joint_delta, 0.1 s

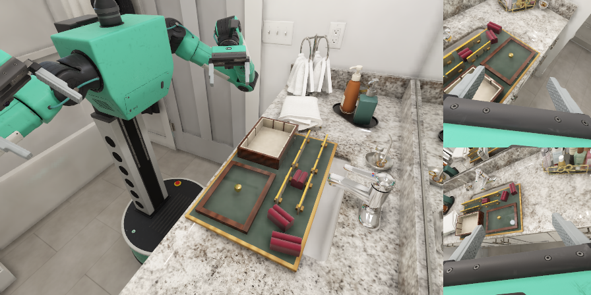R joints -6 75 60 130 -79 92 38, 403 -438 404, 71 28 -65, 9 -95 -31, 110. L joints 46 30 -26 138 -112 87 16, 461 55 278, 39 -74 -55, -87 -49 3, 102. Torso joints 678. Base. Camera 822 -574 599, -43 65 -63, 86 50 -7

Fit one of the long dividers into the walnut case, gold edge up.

R500501500500500499500500 L481513504424539458383460 B500500500
